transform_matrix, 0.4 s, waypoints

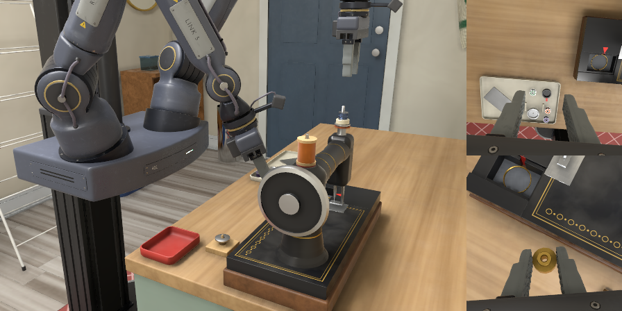R 472 -41 104, 35 21 -91, 52 -85 0, 26. L 563 217 306, 0 0 -100, 0 -100 0, 42. Base. Camera 814 -787 434, -47 82 -32, 87 49 -1
right matrix: 0.775 0.523 0.355 0.472 0.477 -0.852 0.214 -0.041 0.414 0.004 -0.910 0.104; gripper: 0.026
left matrix: 1.000 -0.002 0.005 0.563 -0.002 -1.000 0.000 0.217 0.005 0.000 -1.000 0.306; gripper: 0.042
base: 0.000 0.000 0.000

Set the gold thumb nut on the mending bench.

right matrix: 0.737 0.674 0.040 0.430 0.673 -0.738 0.038 -0.025 0.056 -0.001 -0.998 0.105; gripper: 0.017
left matrix: 1.000 -0.001 0.001 0.563 -0.001 -1.000 0.002 0.217 0.001 -0.002 -1.000 0.306
base: 0.000 0.000 0.001
